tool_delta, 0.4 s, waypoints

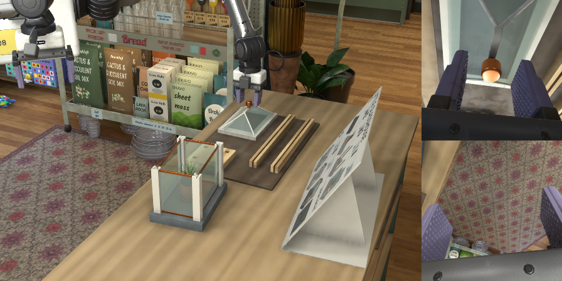R -358 450 1136, 0 100 0, -96 0 -29, 94. L 117 744 1667, 0 100 0, 90 0 -44, 48. Base. Camera 840, 0 47 88, 100 1 0

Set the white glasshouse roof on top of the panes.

R500500501 L500500512500500502460 B500500500
